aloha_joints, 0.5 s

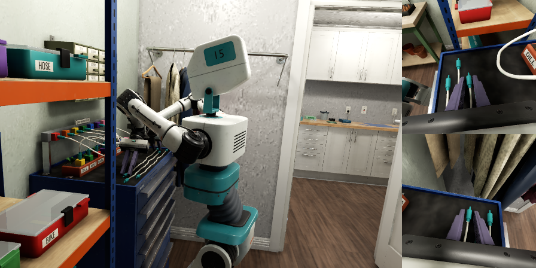R joints 118 25 -129 97 -99 94 -44, 531 -310 17, 23 -67 -70, -95 -32 0, 25. L joints 118 -1 -126 85 -58 106 -5, 393 150 17, -22 67 -71, 95 31 0, 21. Torso joints 338. Base. Camera -364 1088 427, 39 -90 -18, -91 -41 6
[2.051, -0.023, -2.199, 1.475, -1.011, 1.849, -0.079, 0.17, 2.063, 0.428, -2.254, 1.690, -1.726, 1.644, -0.776, 0.19, 0.338, 0.000, 0.000, 0.000]

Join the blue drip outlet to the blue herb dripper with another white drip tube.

[2.057, -0.019, -2.196, 1.477, -1.008, 1.852, -0.082, 0.00, 2.070, 0.431, -2.250, 1.689, -1.717, 1.648, -0.786, 0.00, 0.337, 0.000, 0.000, 0.000]
